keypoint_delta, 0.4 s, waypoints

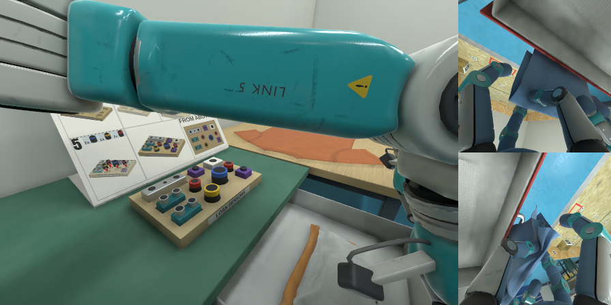R 305 200 169, 33 87 -37, 47 -50 -73, 0, tips 0 -1 119, 50 0 123, 0 11 121, -98 0 107. L 225 196 63, 45 86 -25, -54 48 69, 0, tips 0 0 118, 47 0 123, 0 -12 122, -95 0 110. Base. Head 0 22. Camera 1009, 0 38 93, 100 0 0

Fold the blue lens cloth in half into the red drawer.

R495503503505499497504498497t500507495i500500500m500489495r500500499 L496504503502498499502498499t500495497i500500500m500512493r499500499 E500501
